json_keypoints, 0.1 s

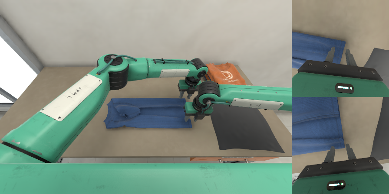R 412 -240 858, 0 2 -100, 0 -100 -2, 37. L 560 -240 854, 0 1 -100, 0 -100 -1, 36. Base. Head 0 52. Camera 131 -12 1407, 61 1 -79, 0 -100 -1
{"right": {"points": [412.5, -242.4, 977.7, 412.5, -211.6, 858.2, 412.3, -269.0, 857.3]}, "left": {"points": [560.8, -241.7, 974.4, 560.3, -268.3, 854.1, 560.2, -211.9, 854.8]}, "base": [0.0, 0.0, 0.000], "head": [-0.002, 0.907]}

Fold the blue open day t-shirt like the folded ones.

{"right": {"points": [412.5, -234.0, 980.0, 412.5, -204.2, 860.3, 412.3, -261.6, 859.8]}, "left": {"points": [561.8, -233.4, 977.1, 561.4, -261.0, 857.0, 561.1, -204.7, 857.3]}, "base": [0.0, -0.2, 0.000]}
